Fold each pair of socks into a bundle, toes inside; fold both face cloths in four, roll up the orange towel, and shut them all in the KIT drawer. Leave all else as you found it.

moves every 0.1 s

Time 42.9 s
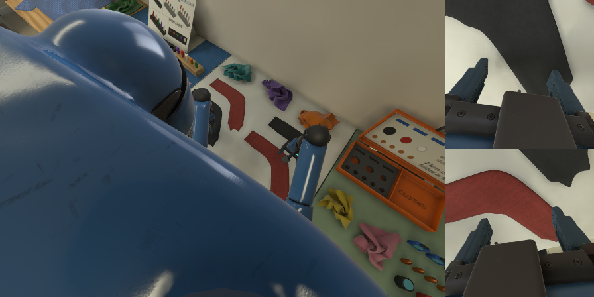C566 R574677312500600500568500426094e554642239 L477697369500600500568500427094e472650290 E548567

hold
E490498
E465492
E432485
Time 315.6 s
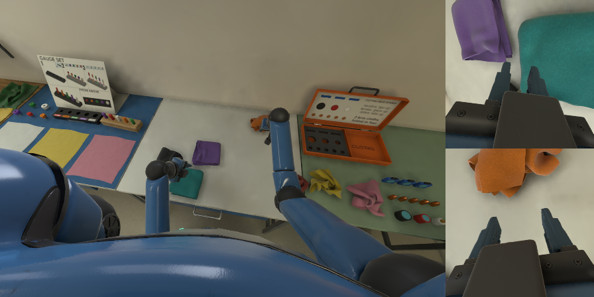C558 R558677389508590542599500483065e554638285 L457682335524587544460550423029e450649231 E510558

R495501509
R498499503501500500500
R500500500
hold
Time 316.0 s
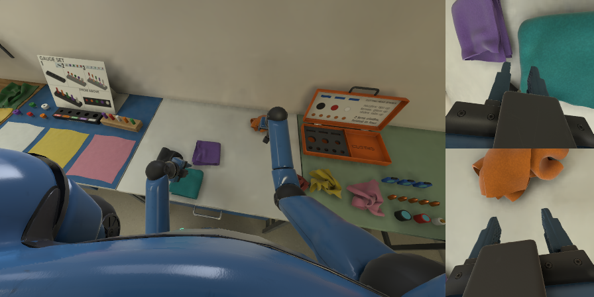C558 R557677391508590543599500483065e554636287 L456682335524587544460550423029e450649232 E510558

hold
hold
R501500500501501502500
R503500499501502503497
R506499499501504505500
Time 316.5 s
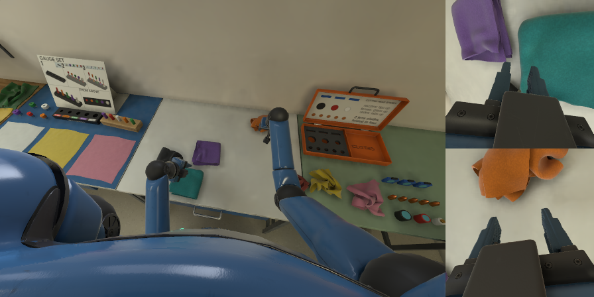C558 R558677391506590544598502482065e554637286 L457682335524587544460550423029e450649231 E510558

R508499499501506508500
R510500499502508510500
R510501499503509512492
R510502499503510513500
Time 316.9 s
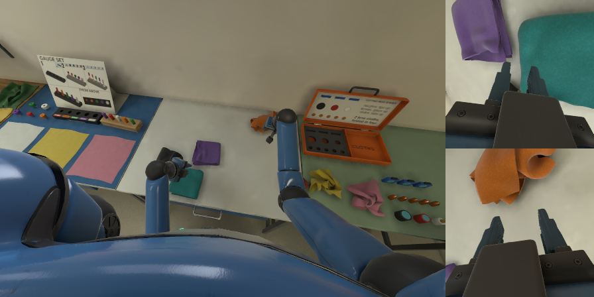C558 R561677390500589546595515472056e558638284 L457682335524587544460550423029e450649231 E510558

R509503499503510514496
R507503500503510514500
R506503501503511514497
R505504502503511514500
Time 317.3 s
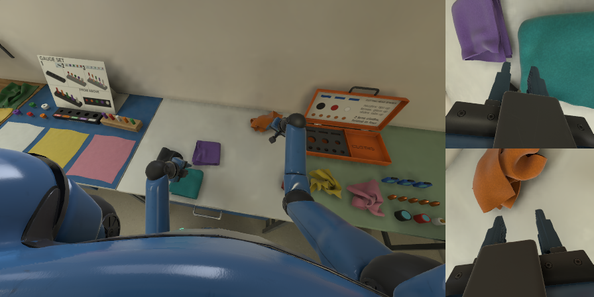C558 R565678391487585551582538457048e561639282 L456682335524587544460550423029e450649232 E510558

R504504502503510514496
R504505503503510514500
R503505503504511514496
R502505504504511514500
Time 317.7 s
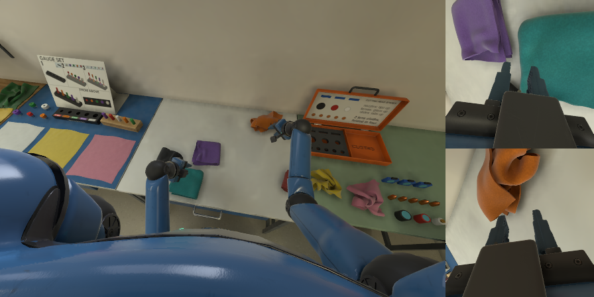C558 R567681392478578558564557448040e564640279 L456682335524587544460550423029e450649231 E510558

R501505504503510514496
R501506505503510514500 L500500500
R501507505503511514497
R500507505503511514500
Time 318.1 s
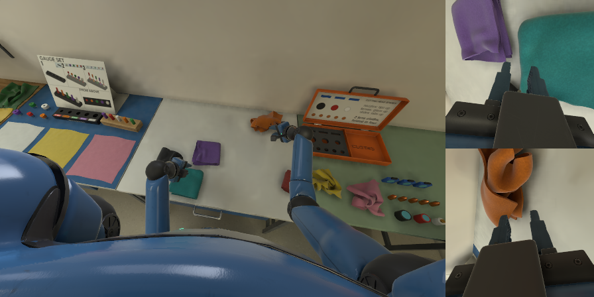C558 R567683394472570566541571442033e565641278 L457683335524587544460550423029e450649231 E510558

R500507506503510513500
R498508510502506508500
R496510513501502503500
R494511515
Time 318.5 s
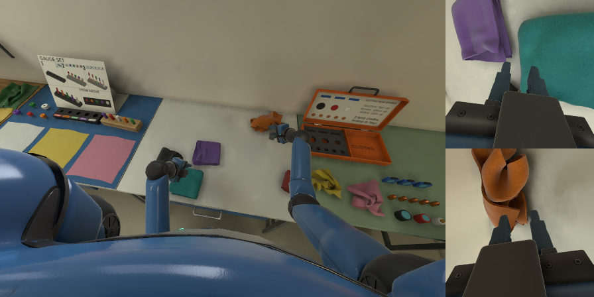C558 R567687398470564570525576441033e565640280 L456682335524587544460550423029e450649232 E510558

R493510514
R495507510
R497504506
hold
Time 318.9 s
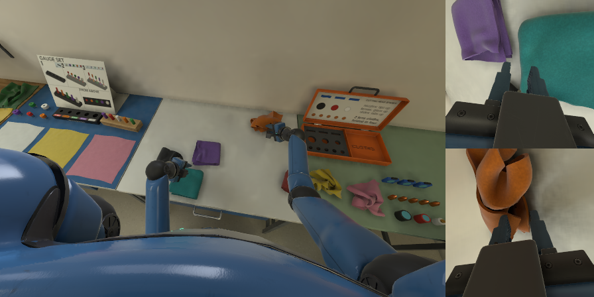C558 R564691403470564570525576441033e565636285 L457683335524587544460550423029e450649231 E510558

R500500500
hold
hold
R499500501
R498500502
